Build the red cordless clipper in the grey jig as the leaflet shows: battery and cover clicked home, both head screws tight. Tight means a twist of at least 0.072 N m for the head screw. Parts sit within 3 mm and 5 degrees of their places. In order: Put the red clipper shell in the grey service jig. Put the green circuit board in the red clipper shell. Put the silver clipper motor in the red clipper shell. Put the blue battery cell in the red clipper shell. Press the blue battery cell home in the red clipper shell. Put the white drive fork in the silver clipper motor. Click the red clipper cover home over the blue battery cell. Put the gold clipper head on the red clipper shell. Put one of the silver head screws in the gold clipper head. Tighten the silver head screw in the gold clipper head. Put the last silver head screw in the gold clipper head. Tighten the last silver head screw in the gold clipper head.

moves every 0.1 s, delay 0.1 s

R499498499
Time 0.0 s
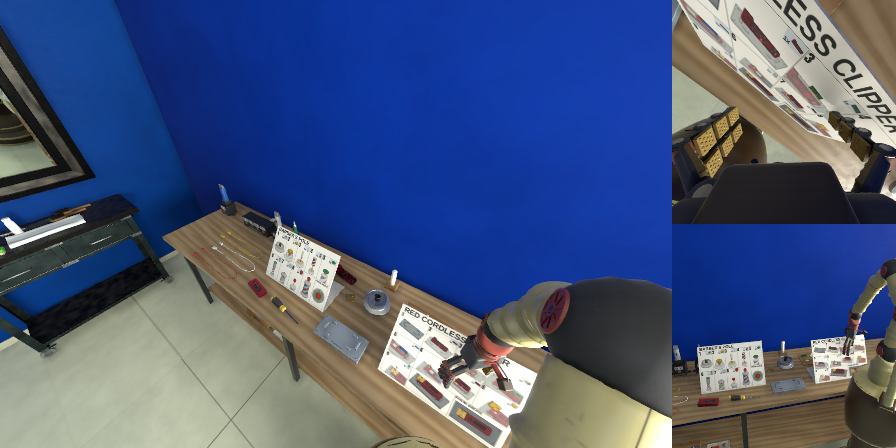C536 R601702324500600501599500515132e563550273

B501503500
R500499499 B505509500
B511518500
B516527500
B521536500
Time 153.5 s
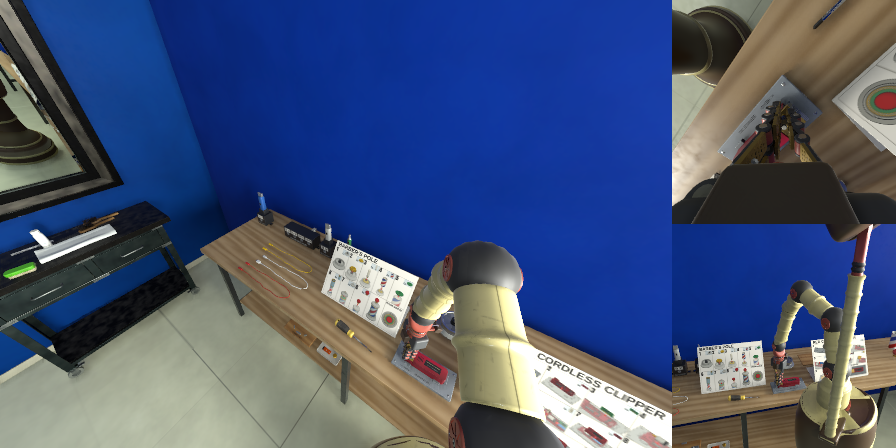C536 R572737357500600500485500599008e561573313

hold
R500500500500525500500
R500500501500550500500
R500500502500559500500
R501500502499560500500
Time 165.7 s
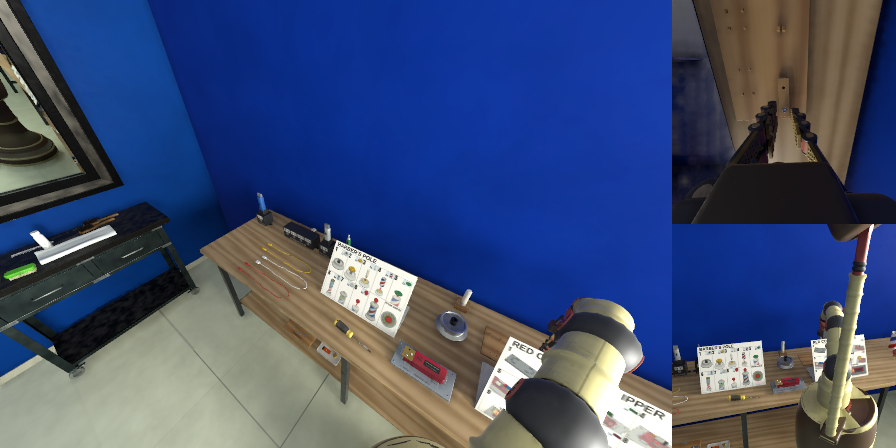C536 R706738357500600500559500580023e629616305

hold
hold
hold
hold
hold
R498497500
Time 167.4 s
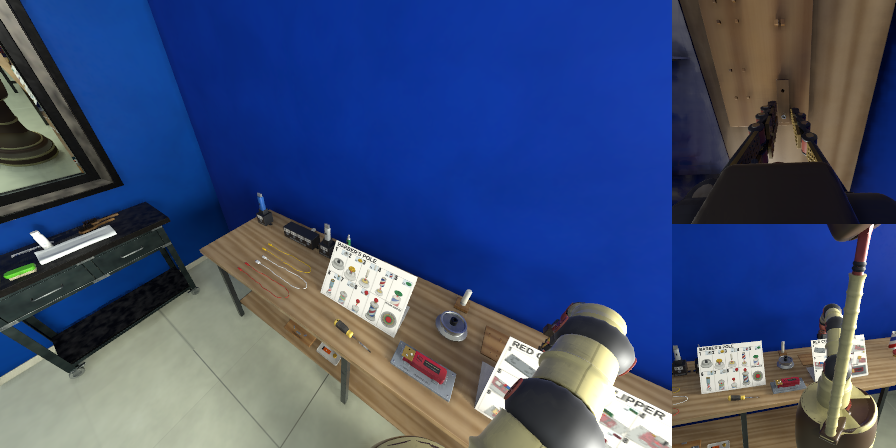C536 R706742357500600500560500580023e630620306

hold
hold
hold
hold
R499498498
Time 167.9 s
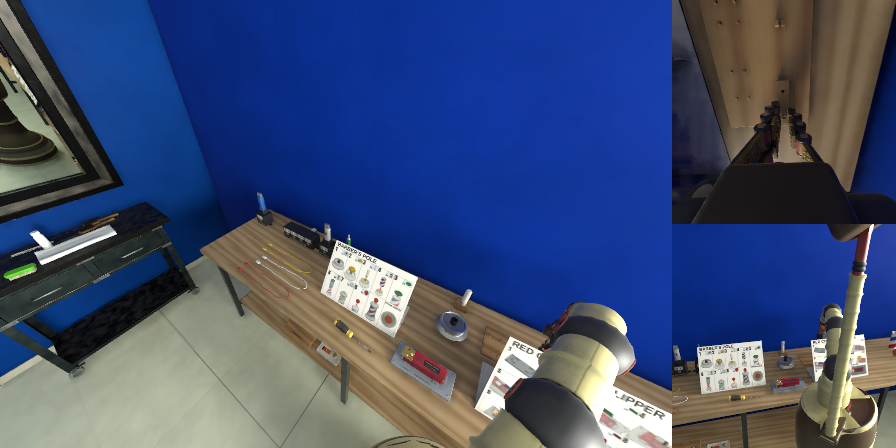C536 R706742357500600500560500580009e630620306

hold
hold
hold
R499491499
R499482499
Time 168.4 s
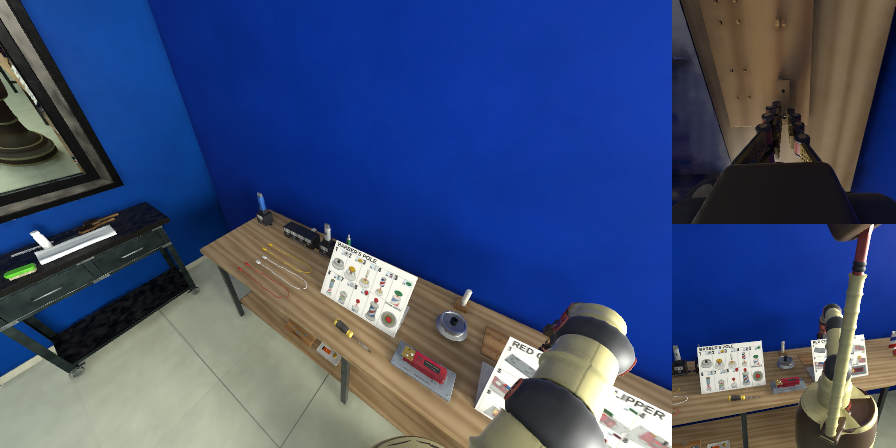C536 R706743357500600500560500580008e630620306

R499472499
R498466500
R492457506500499500500
R484450512500498500500
R475448521500496500500
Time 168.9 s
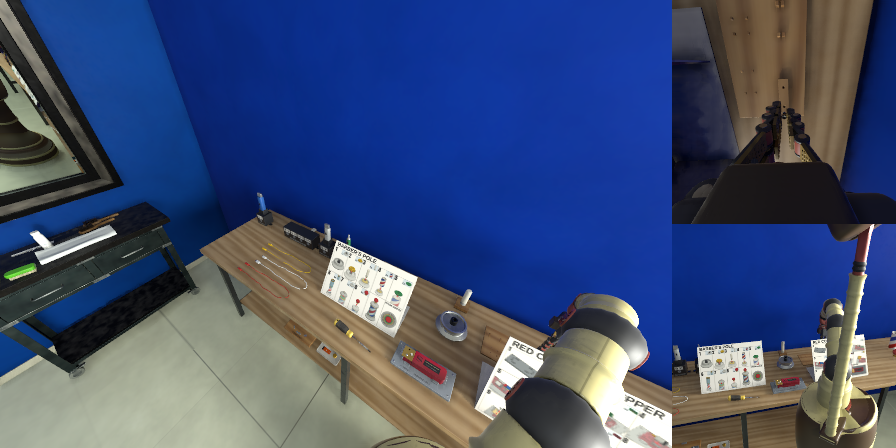C536 R704728358500600500559500581008e626609305

R468451526500495501500
R462456529499495501500
R458461529499494501500
R451467524500494501500
R446472518500494501500
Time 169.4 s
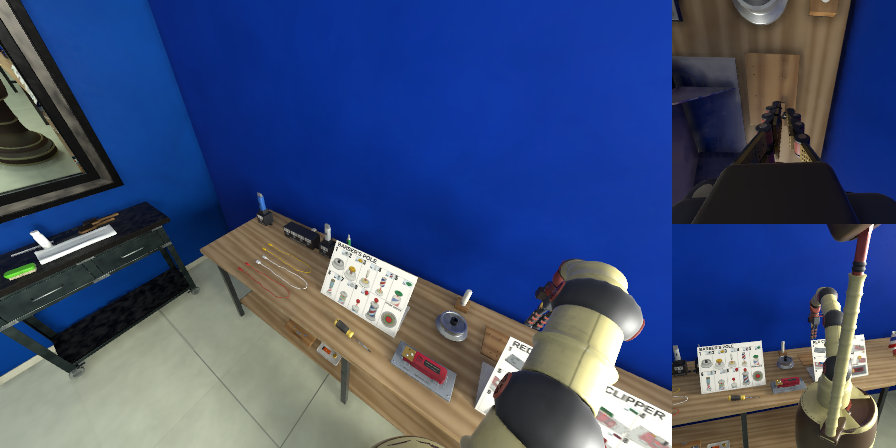C536 R687703372501600500552500586008e613591309

R441477511500494501500
R438483507500494501500
R436488503500494501500
R435492500500494501500
R435495497500494501500
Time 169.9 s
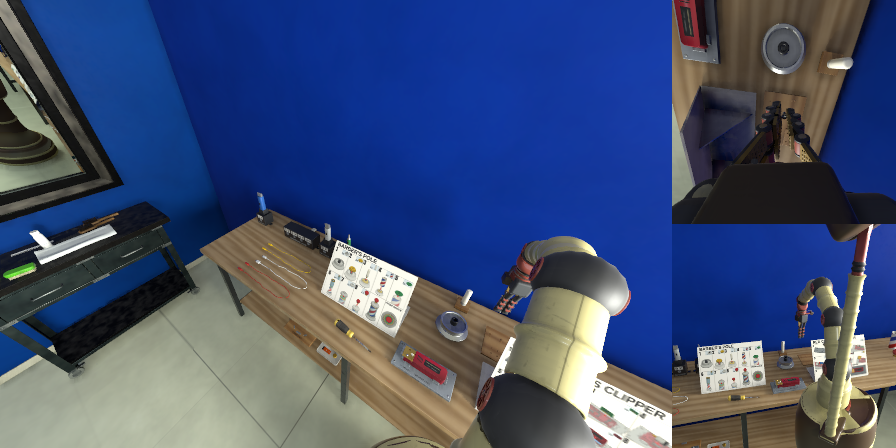C536 R652692379501600500541499591008e591571307

R436498495499494501500
R436500493499494501500
R436503492500494501500
R437506490500494501500
R437510488500494501500
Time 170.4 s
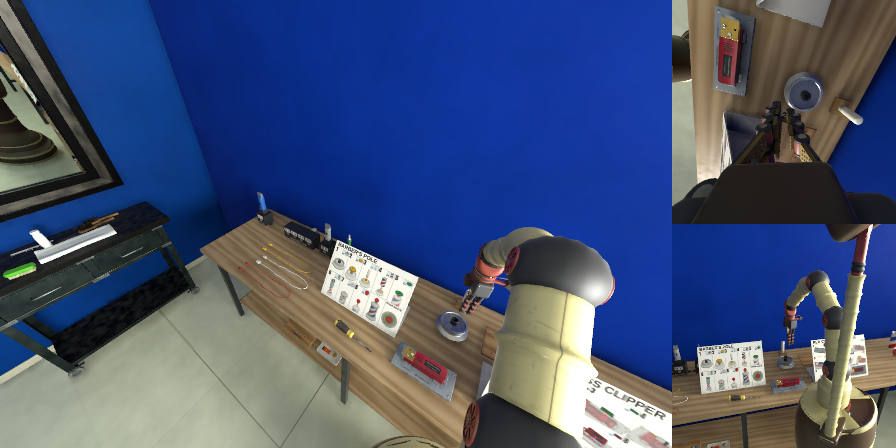C536 R618693377501600500530499595008e573561302

R439516485500494501500
R443521483500494501500
R447528480500495501500
R452534478500495501500
R459540479500495501500
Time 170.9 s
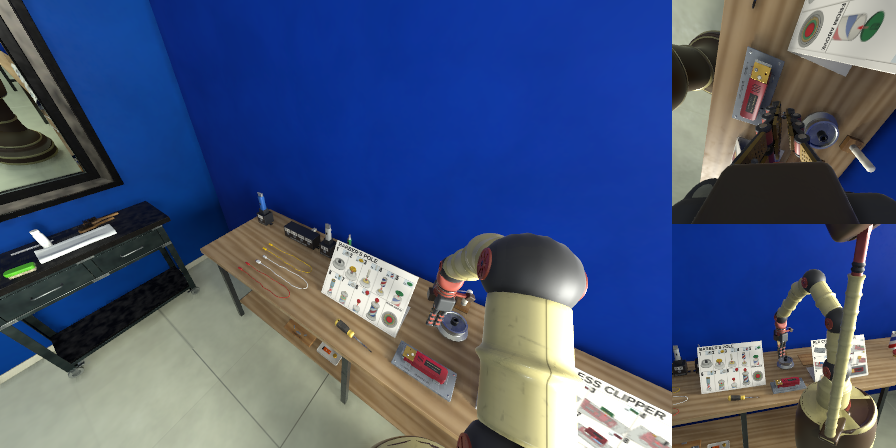C536 R587705369501600500520500598008e562560301

R467542483500496501500
R480540490
R492536495
R499528498
R501520498501499500500
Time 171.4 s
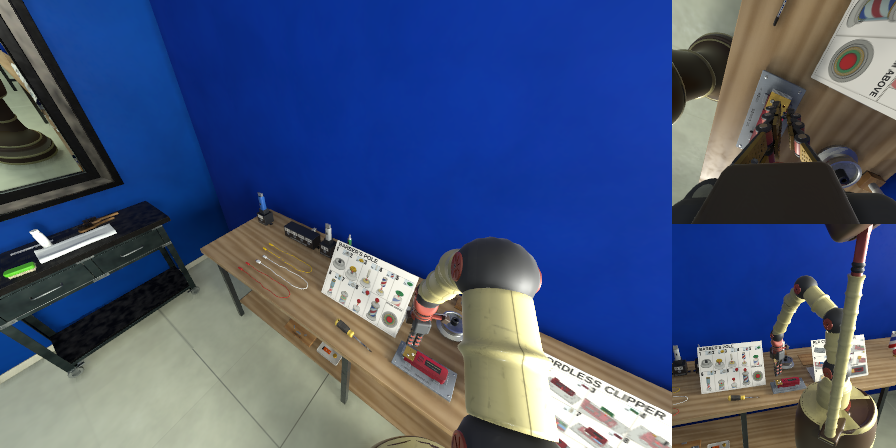C536 R575727363500600499515501599008e561570310

R500509498
hold
hold
hold
R500500500
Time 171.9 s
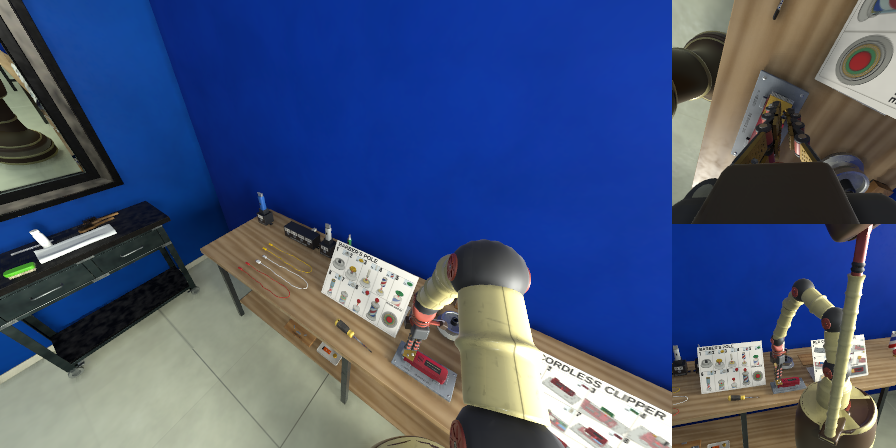C536 R575731363500600500514500599008e561571311

R500502500
R499504499
R499504499
hold
R500500499
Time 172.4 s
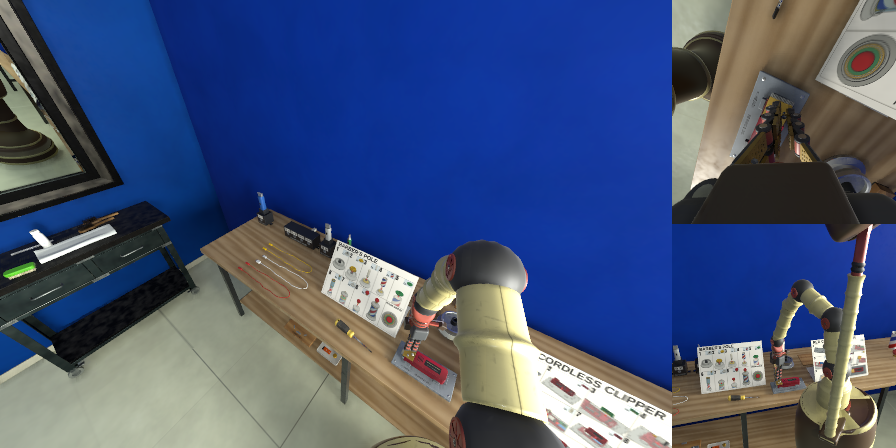C536 R575733363500600500514500599008e562573312

hold
hold
R500499499
R500501498
R500503498
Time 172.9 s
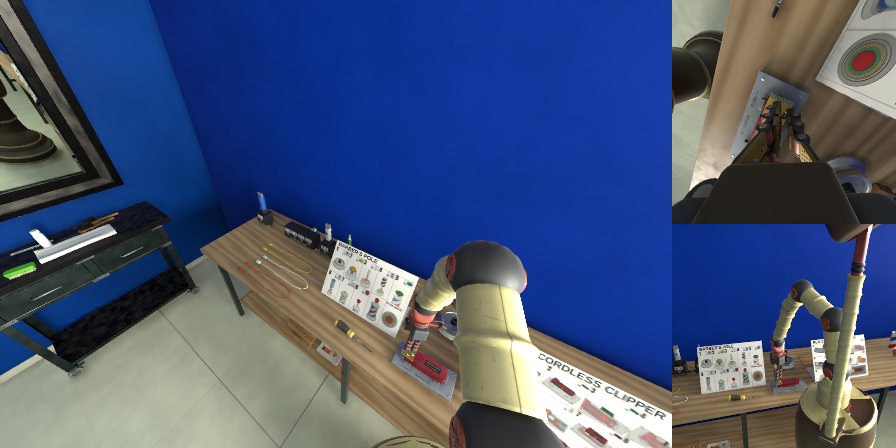C536 R575734363500600500514500599008e562573313

R499504499
hold
R500500499
hold
hold
